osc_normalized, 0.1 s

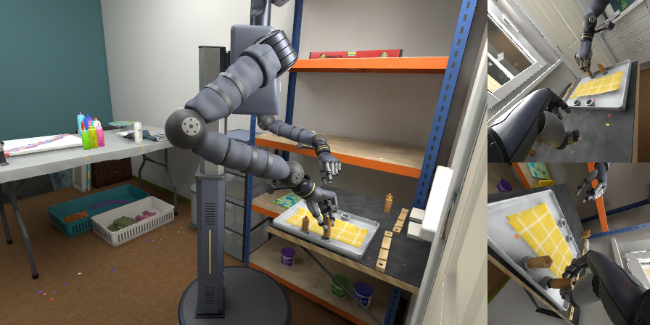R 261 -292 67, 40 -31 -86, 65 76 3, 15, tips 15 30 124, 23 60 125, 7 60 126, -10 43 56, -22 42 51. L 367 14 90, 1 -44 -90, -4 90 -44, 21, tips 15 -22 124, 15 -72 125, 7 -43 74, -10 -40 66, -21 -39 60. Base. Camera -49 -1012 482, 6 95 -29, 100 -5 4

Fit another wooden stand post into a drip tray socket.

[0.002, -0.006, -0.001, 0.014, 0.002, 0.000, 1.00, 0.000, 0.000, 0.000, 0.000, 0.000, 0.000, 0.000, 0.000, 0.000, 0.000, 0.000, 0.000, 0.000, 0.000, 0.000, 0.000, 0.000, 0.000, 0.000, 0.000, 0.000, 0.57, 0.000, 0.000, 0.000, 0.000, 0.000, 0.000, 0.000, 0.000, 0.000, 0.000, 0.000, 0.000, 0.000, 0.000, 0.000, 0.000, 0.000, 0.000]
